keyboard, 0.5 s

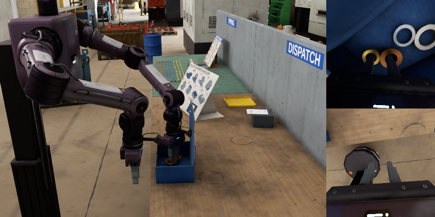R -115 608 1010, 0 100 0, -2 0 -100, 30. L 24 733 1374, 0 100 0, -65 0 -76, 28. Base. Camera 759, -1 34 94, 100 4 0

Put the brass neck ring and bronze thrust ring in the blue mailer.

L> f10 x28
